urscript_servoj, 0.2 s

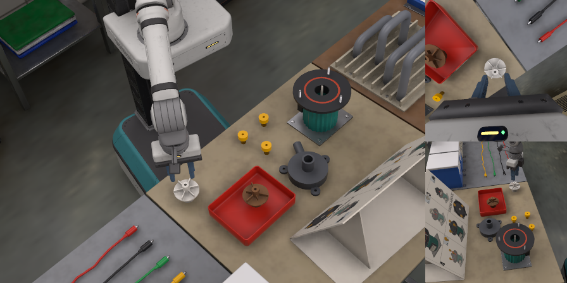R joints 24 41 74 0 65 0, 649 -258 104, 0 0 -100, -40 -92 0, 37. Torso joints 462. Camera 1514 -575 1368, -56 27 -78, 53 84 -9
servoj([0.4129, 0.7184, 1.2859, -0.0022, 1.1399, 0.0011])
rq_move(169)
set_torso([0.462])

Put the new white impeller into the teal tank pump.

servoj([0.4092, 0.7404, 1.3122, -0.0023, 1.0924, 0.0048])
